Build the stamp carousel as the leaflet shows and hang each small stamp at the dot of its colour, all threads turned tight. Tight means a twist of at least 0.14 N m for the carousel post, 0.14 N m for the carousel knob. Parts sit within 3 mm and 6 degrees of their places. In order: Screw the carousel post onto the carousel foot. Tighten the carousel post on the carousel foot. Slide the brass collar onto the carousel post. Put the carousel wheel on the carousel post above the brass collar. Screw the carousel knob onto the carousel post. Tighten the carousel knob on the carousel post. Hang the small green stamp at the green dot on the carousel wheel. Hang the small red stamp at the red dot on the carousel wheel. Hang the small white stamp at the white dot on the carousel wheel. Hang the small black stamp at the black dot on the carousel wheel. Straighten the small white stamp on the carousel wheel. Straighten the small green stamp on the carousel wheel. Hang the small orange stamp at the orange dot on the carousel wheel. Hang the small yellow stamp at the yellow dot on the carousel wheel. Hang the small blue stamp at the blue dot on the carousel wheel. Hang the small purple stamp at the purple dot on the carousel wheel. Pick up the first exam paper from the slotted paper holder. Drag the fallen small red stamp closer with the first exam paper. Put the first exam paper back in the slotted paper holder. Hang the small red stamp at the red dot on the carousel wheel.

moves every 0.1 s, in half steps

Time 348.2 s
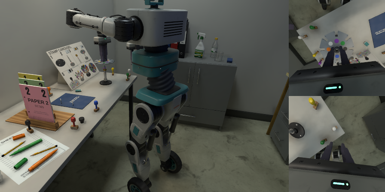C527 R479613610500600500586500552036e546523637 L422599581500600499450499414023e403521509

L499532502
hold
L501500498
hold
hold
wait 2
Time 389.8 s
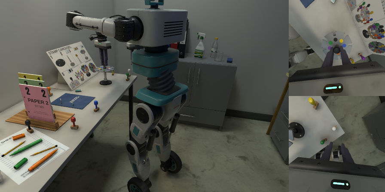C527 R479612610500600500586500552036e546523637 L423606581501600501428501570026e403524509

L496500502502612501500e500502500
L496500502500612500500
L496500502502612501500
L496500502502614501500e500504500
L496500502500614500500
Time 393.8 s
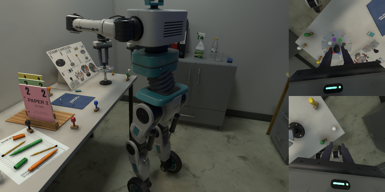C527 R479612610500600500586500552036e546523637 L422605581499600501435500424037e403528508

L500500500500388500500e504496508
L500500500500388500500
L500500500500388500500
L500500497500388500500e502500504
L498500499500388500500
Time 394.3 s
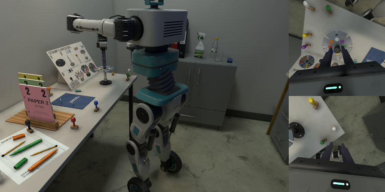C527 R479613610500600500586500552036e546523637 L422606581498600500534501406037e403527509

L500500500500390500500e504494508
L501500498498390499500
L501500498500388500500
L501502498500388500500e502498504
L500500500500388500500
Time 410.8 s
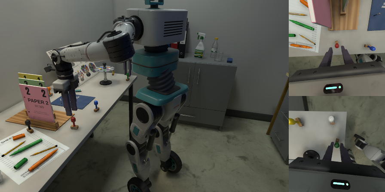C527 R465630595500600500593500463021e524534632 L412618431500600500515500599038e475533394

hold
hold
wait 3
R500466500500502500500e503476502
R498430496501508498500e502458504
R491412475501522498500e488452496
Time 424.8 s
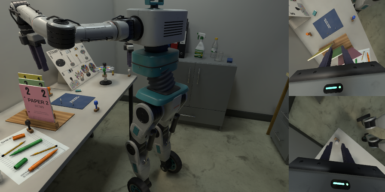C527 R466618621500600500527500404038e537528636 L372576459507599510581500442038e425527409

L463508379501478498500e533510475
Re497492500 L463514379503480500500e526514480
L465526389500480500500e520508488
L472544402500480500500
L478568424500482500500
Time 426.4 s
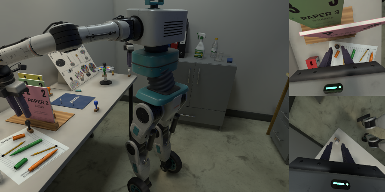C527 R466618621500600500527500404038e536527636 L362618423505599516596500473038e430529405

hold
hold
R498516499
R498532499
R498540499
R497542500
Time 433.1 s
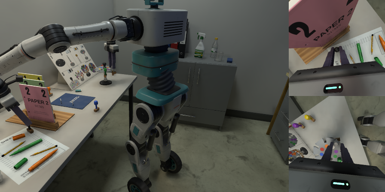C527 R437611582500600500564500423032e501527618 L363629424521595523572500430021e415532417

hold
hold
hold
hold
R500496500 L500494500
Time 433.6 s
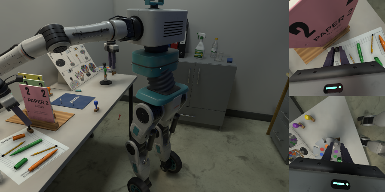C527 R437611582500600500564500423032e501527618 L363629424521595523572501430021e415532417

R502474501 L500460500500496500500
R506446502501500498500 L502420501498490499500
R521434509 L500390500498472499500
R539436515 L499374502501454498500
R562450528 L493368505501444498500
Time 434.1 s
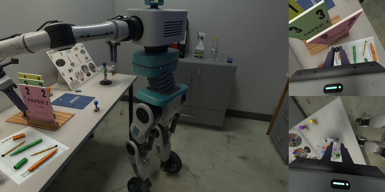C527 R441598584500600500564500423032e506520621 L362607424516595526584500446021e425528408

R581466536 L485368509501442498500
R595490541 L475372513501442498500e513498493
R602512545 L470382519501442498500e496502502
R604532546 L473404537501448498500
R602544545 L483426560500454500500
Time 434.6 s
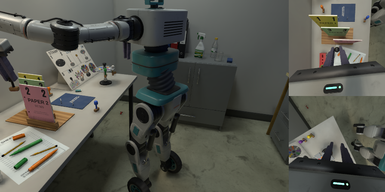C527 R467597595500600500564501423032e531518633 L356574429501595531600500496021e428527406

R602548545 L497450589500452500500
R601546543e607518515 L509468611501446498500
R598546541 L522486624503442500500
R590542540 L528498629503440500500
R572534531 L536510630503440500500
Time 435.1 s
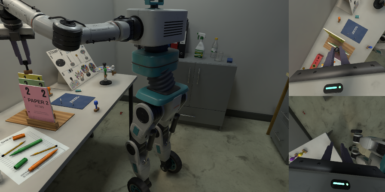C527 R493609607500600500564500423032e560525637 L359567458485595526589501546021e431527405

R550524521 L537516628503442500500
R524512511 L541524626502442497500
L543530623502440497500
L547534618503440500500
L552538615503440500500
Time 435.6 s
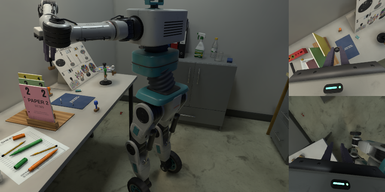C527 R500613610500600500564500423032e568526636 L371573492473595515551501586021e418527414

L556544610501440498500
L557548608501440498500e415516619
L559552607503438500500e425518634
L560552605503438500500e439522646
L558554604501440498500e456528656
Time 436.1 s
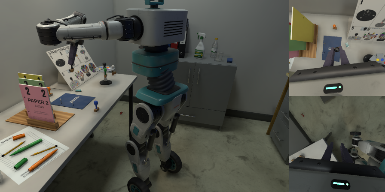C527 R500613610501600500564500423032e568526636 L387586521469595499497500600021e396532448

L560554605501440498500e473518654
L560556605502440501500e490496652
R502498501e501492498 L557554606502442501500e510500650
L555554604503444500500e524520635
L552556599503450500500e534532618
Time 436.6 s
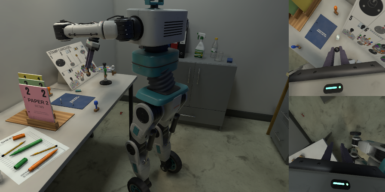C527 R500612610501600500564500423032e568526636 L402601550474595481444501583021e396535491

L543546582503468500500e535530591
L531532557503484500500e527520557
L517516531
hold
hold
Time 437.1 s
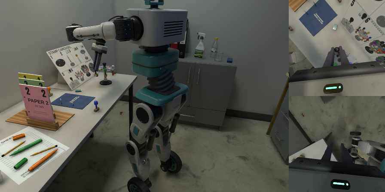C527 R500613610501600500564500423032e568526636 L409609563477595478432500573021e402540506

hold
hold
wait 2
L507502498500498500500
L512502497500494500500
L512502497500484500500
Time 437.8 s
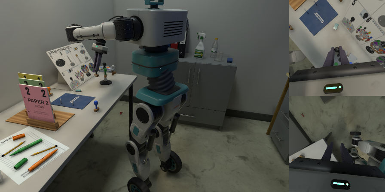C527 R500613610501600500564500423032e568526636 L410609562478595478430500572021e402540506

L511500499500478500500
L508500503500484500500
L507500511
L510502516
L511502519
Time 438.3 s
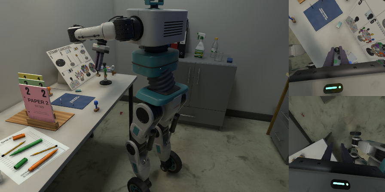C527 R500613610501600500564500423032e568526636 L413609564480595476423500563021e404541509

L509502517
L508504516
L503502512502506501500
L498500509502510501500
L496498505500512500500
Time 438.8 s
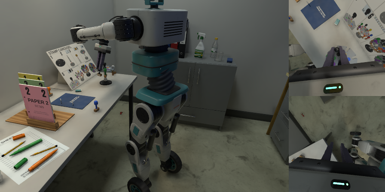C527 R500613610501600500564500423032e568526636 L414610568479595477425499566021e406542512

L495500503500512500500
L495500503500512500500
L495500503500512500500
L496502502500508500500
L499504502
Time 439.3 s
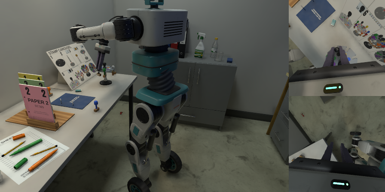C527 R500613610501600500564500423032e568526636 L413610569477595479432500573021e405541511

L500504500
L500504500
hold
L500502500
hold
hold
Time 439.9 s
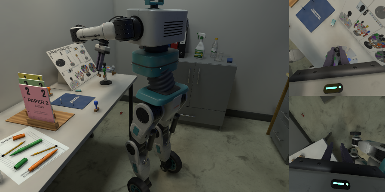C527 R500613610501600500564500423032e568526636 L413611569477595479432500574021e406542511

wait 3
L502500501
hold
hold
L501500498500500500511
hold
hold
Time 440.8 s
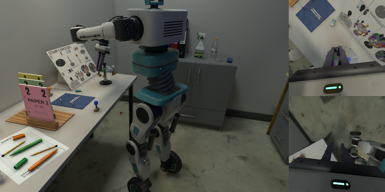C527 R500613610501600500564500423032e568526636 L413611569477595479433500574021e406542511

hold
hold
hold
R494498498 L500496500
R470482487 L500472500
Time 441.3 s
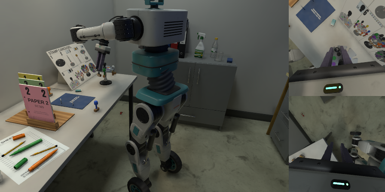C527 R499612609501600500564500423032e567526636 L413610569477595479433500574032e406542511

R441462474499500502500 L496444499500504497506e491464493
R417444463 L477432490502516497500e479440476
R402436456 L460436476502532497500e469436453
R395432453 L437444461502558494500
R395432453500498500500 L418452446503580490500
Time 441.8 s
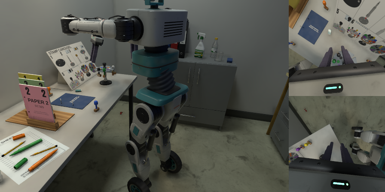C527 R474596599500600500564500423032e542519636 L403593562475596489461500592038e399529501

R393436452 L407458437503590487500
R391446450e394466460 L404466435501594488500
R393470455 L405480436499592489500
R399494457 L408494436496588492500
R416522465500498503500 L411508435493586492500
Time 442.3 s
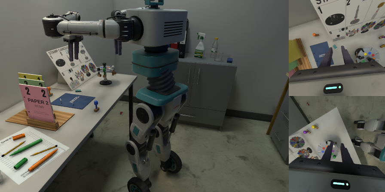C527 R446587586501600500565499424032e513513625 L377587545485599507543500590038e393527467

R433544473500498503500 L412516434493586492500
R457556484 L414524435493588492500
R479556491 L414532435491588495500
R493546499 L418542436490588497500
R497524500 L420552437488590499500
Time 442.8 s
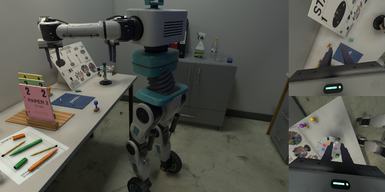C527 R438600582500600500565500424032e503520619 L354596527499600506595499530038e394531458

L428566443488588499500
L442582457489580501500
L461586472492560504500e499524524
L483576486495534503500e500520516
L496554499
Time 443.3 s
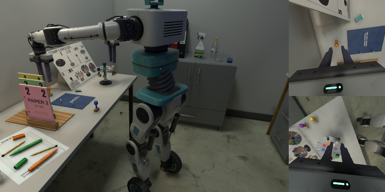C527 R438600582500600500565500424032e503521619 L343616518501600500597499477038e394537464

L500526503
L502506501
L500500500
hold
L500500500500502500500
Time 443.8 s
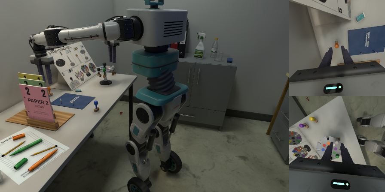C527 R438600582500600500565500424032e503521619 L342618518500600500597500477038e394538465

hold
hold
R499516502
R499532502
R499540502
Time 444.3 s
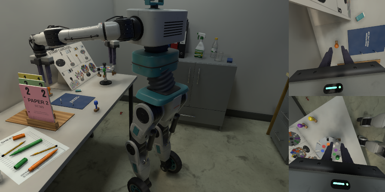C527 R438605583500600500565500424032e503522619 L343618518500600500597500476038e394538465

R498542499
R498534499
R500524500
R502512501
hold
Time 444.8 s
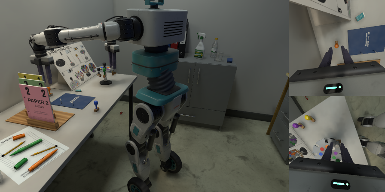C527 R438611583500600500565500424032e502527618 L343618518500600500597500476038e394538465

hold
R500500500500500500482
hold
hold
hold
hold
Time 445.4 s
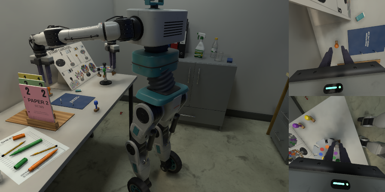C527 R438611583500600500565500424021e502527618 L343618518500600500597500476038e394538465

R498498499500500500492
R498496499
R500494500
R500492500
hold
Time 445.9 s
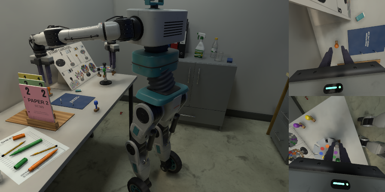C527 R438610582500600500565500424021e502526618 L343618518500600500597500476038e394538465

hold
hold
R502500501500528500500
R502500501500558500500
R500500500500568500500
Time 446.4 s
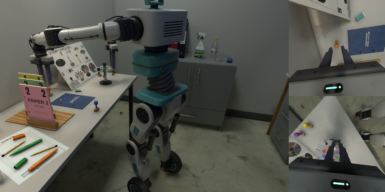C527 R438610583500600500542500409021e502526619 L343618518500600500597500476038e394538465

R500500500500568500500
R500500500500568500500e495492496
R500500500500562500500
R500500500500538500500
R500502500
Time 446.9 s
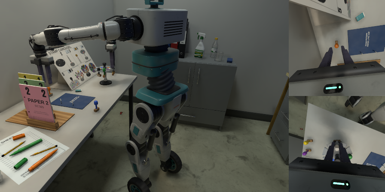C527 R438610583500600500494500400021e502525618 L343618518500600500597500476038e394538465

R500500500500502500500
hold
hold
R494504501500502500500 L499514502
R492506501 L499530502
R494506501500502500500 L499542502
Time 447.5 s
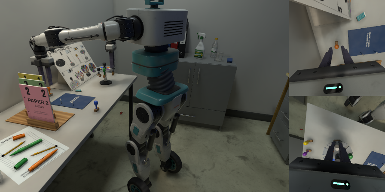C527 R437611583500600500492500400021e501525618 L343621518500600500597500476038e394540466

R498504499500504500500 L499544502
L500534500
L500524500
R500500500
L500504500
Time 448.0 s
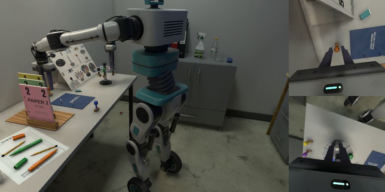C527 R437611582500600500491500400021e501526617 L342629518500600500597500476038e395543468

L500500500
hold
hold
R500500500500500500512
hold
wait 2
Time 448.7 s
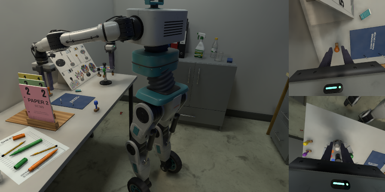C527 R437611582500600500491500400033e501526617 L342629518500600500597500476038e395543468

R500480500
R500442500
R493416492499500502500
R484410478
R474426462
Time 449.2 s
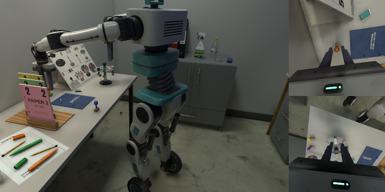C527 R434593579499600500491500400033e501518617 L342629518500600500597500476038e395543468

R462452448501502498500
R457486441
R459518445500502500500
R470542461
R483556479
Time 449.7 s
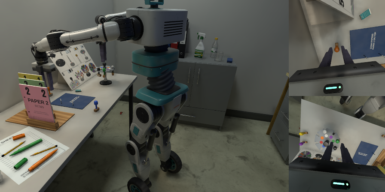C527 R425596566500600500489500401033e490518604 L342629518500600500597500476038e395543468

R493546492
R498522499
hold
hold
hold
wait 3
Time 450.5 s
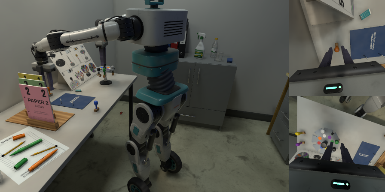C527 R424600566500600500489500401033e489521603 L342629518500600500597500476038e395543468

R500516500
R499532502
R499542502
R500542500
R501534498
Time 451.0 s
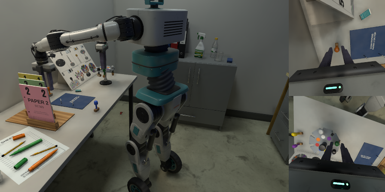C527 R424608566500600500489500401033e488526603 L342629518500600500597500476038e395543468

R500524500
R500512500
hold
hold
R500500500500500500481
hold
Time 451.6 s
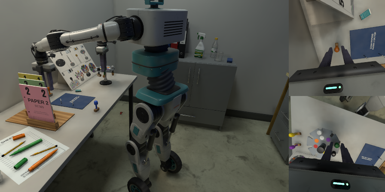C527 R424611566500600500489500401033e488527603 L342629518500600500597500476038e395543468

hold
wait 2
R500500500500500500492
R500498500
R500496500
R500494500
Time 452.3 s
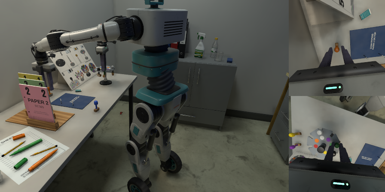C527 R424611566500600500489500401021e488527603 L342629518500600500597500476038e395543468

R500494500
R500496500
R500498500
hold
hold
R500500500500534500500
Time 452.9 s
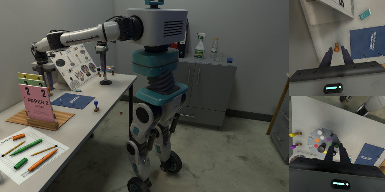C527 R424610566500600500486500401021e488527603 L342629518500600500597500476038e395543468

R500500500500568500500
R500500500500580500500
R500500500500582500500e501486498
R500500500500582500500
R500500500500582500500
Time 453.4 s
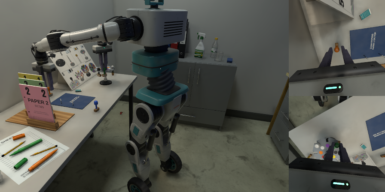C527 R424610566500600500422500438021e488525602 L342629518500600500597500476038e395544468

R500500500500582500500
R500500500500576500500
R500500500500546500500
R500500500500516500500
hold
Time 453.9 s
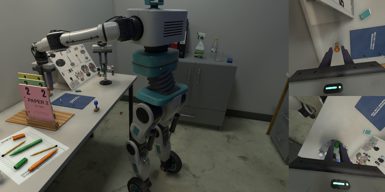C527 R424610566500600500403500478021e488524602 L342629518500600500597500476038e395543468

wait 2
R503500502500498500500
R506500502500496500500
R503502502500498500500
R502504501500502500500
R500506500
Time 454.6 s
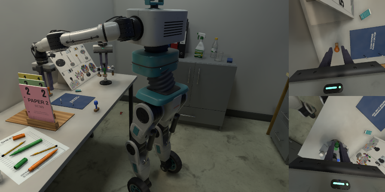C527 R425611566500600500403500477021e488524603 L342629518500600500597500476038e395543468

hold
hold
R500502500
hold
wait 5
R498500499
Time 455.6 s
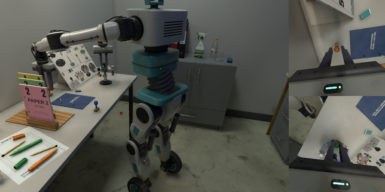C527 R425611566500600500403500477021e488524603 L342629518500600500597500476038e395543468

hold
R500500500500500500511 L500500500500500500476
hold
hold
hold
hold
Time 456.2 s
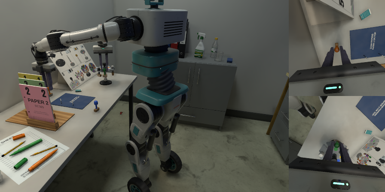C527 R425611566500600500403500477032e488524603 L342629518500600500597500476021e395543468

hold
hold
L500500500500500500492
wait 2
R501468498 L500462500500498500500
R504436501 L502426501500496500500
R521416506 L510406510500488500500
